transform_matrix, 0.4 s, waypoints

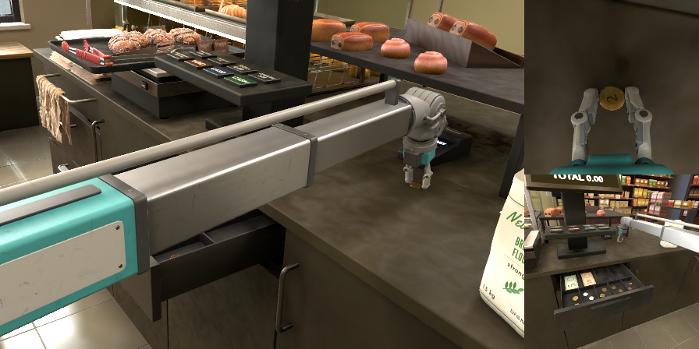R 365 -1043 1014, 11 -28 -95, -93 -35 0, 27. Camera -363 -195 1499, 78 -47 -42, -49 -87 6
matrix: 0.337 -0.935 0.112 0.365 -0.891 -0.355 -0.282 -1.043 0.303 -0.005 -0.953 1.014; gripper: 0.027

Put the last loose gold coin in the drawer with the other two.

matrix: 0.321 -0.935 0.151 0.362 -0.850 -0.355 -0.390 -1.037 0.418 -0.003 -0.909 1.022; gripper: 0.024
